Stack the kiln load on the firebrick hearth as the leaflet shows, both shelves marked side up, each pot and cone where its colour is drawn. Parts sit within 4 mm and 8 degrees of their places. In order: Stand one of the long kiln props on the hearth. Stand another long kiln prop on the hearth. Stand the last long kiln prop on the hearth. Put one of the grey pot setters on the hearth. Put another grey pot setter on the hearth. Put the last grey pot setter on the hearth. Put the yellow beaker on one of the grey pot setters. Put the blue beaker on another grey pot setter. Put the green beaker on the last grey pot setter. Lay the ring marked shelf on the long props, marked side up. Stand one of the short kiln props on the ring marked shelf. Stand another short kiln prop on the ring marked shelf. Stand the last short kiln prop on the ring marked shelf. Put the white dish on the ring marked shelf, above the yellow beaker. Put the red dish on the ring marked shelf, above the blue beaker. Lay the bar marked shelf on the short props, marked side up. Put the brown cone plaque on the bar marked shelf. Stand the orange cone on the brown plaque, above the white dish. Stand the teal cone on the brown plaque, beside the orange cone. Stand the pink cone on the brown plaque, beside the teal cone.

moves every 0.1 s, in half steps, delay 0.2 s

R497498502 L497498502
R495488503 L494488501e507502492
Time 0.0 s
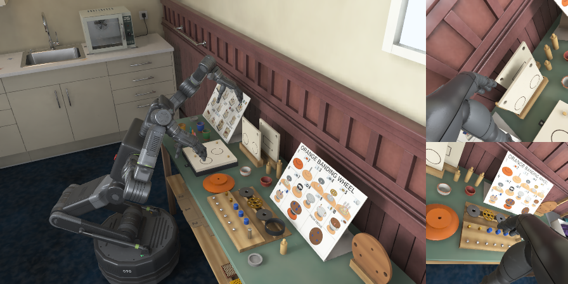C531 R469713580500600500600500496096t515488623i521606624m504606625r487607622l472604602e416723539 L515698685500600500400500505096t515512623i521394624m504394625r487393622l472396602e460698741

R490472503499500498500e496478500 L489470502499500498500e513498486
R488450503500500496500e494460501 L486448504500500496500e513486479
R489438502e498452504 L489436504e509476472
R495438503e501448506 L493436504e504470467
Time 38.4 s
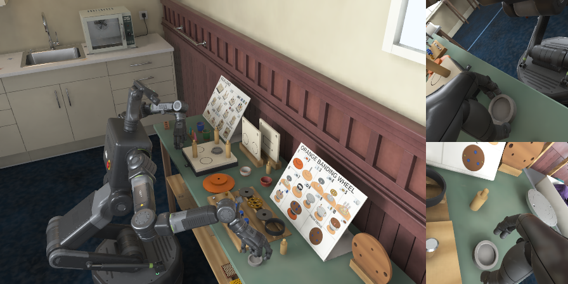C531 R531769494500600500594500465068t515505624i524588625m506589625r490541566l478540559e431737502 L440776710500600500505500600053t515486624i523418626m506417625r490459565l479461559e378744766

Lt503466491i499517497m500515496r500500497
Lt503465490i498519497m500516496l501500497
Lt502471493i498517498m500514497r500500497l501499497
L497488499t501480496i499512498m500510498r500500497
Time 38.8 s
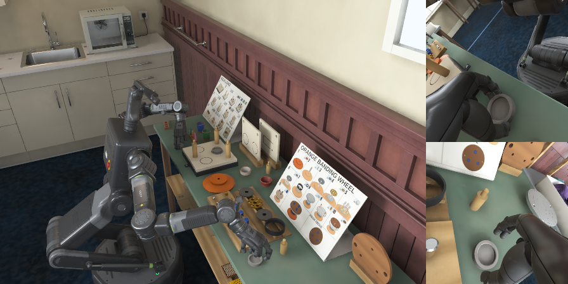C531 R531769494500600500594500465068t515505624i524588625m506589625r490541566l478540559e431737502 L440776710500600500505500600047t515482624i524420625m506420625r490460564l478461558e378744766

L499468498499498498500t501486498i499508499m500506499l501500498
L507448492499490498500t501490499i499506500m500504500r500500497l500500498
L519436482499480498500t501493499i499505500m500503500l500500498
L534438466500470500500t501494500i499504500m500502500r500499497l500500498
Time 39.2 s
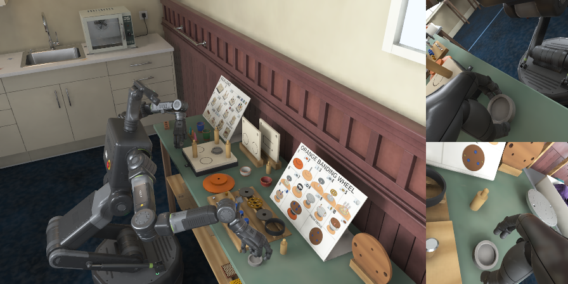C531 R531769494500600500594500465068t515505624i524588625m506589625r490541566l478540559e431737502 L441772710500600500504500600048t515483624i524420625m506420625r491460561l479460555e378744766

L547448457500464500500t501496500r499499499l500499499
L556460449500462500500t501496500i499503500m500501500r499499500l500499500
L560470444499462498500r500500502l500500502
L562476443499460498500t501495499r500500502e566490487
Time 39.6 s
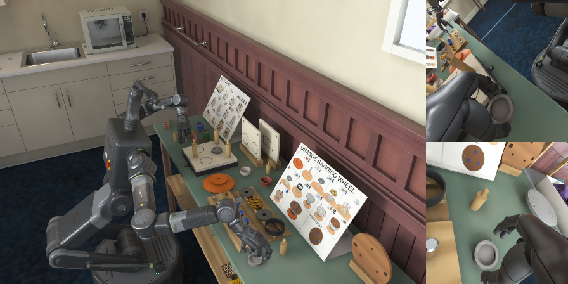C531 R531769494500600500594500465068t515505624i524588625m506589625r490541566l478540559e431737502 L448762703500600500484500599049t515485625i524420626m506420625r490459558l479460553e385742765

L562484443499460498500t501493499i500504499m500502499e566488482
L562492443500462500500i500505499m500503499r500499500e567490480
L558498445499466498500t500491499i500506499m500504499r500499498l500499499
L549508453499472498500t501489499l500499498
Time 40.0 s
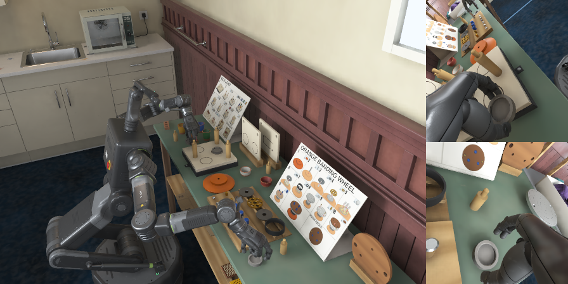C531 R531769494500600500594500465068t515505624i524588625m506589625r490541566l478540559e431737502 L461758691500600500458500591049t516484624i524420626m506420625r490459560l478460555e399740762

L535518468499484498500r500499497
L518520483502492499500t501490499l500499498
L506510494t501491499
Lt500493499i499505500
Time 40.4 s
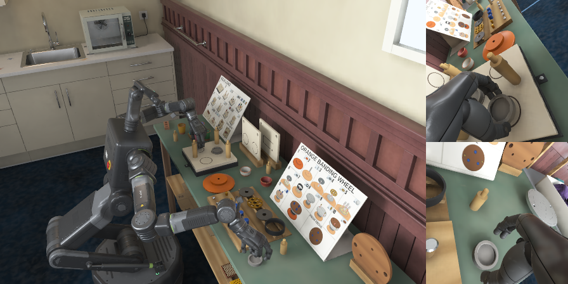C531 R531769494500600500594500465068t515505624i524588625m506589625r490541566l478540559e431737502 L470760683500600500444500583048t516484625i524420625m506420625r490458558l478459553e409740758

Lt500494499i499504500m500503500
Lm500502500r500500501l501501501
L498500501497500499500
L498506504496500500500t501493499
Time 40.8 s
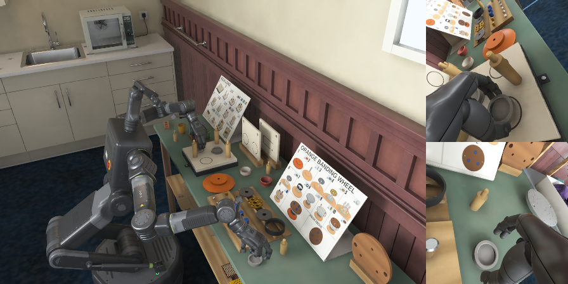C531 R531769494500600500594500465068t515505624i524588625m506589625r490541566l478540559e431737502 L471761682500600501444500583049t515484624i524420626m506420625r490457557l478458552e411741757

R498500501t500502500i500498500m500497500 L496510505497500502500t501492499i499505499m500503499
R498510501t500506500i500497500m500498500 L496512505
R497522499498500501500t500502500i500498500 L497512502498500501500t501491499m500504499r499500499l500500499
R497530499m500499500 L498510501t501490499i499506500l500499499
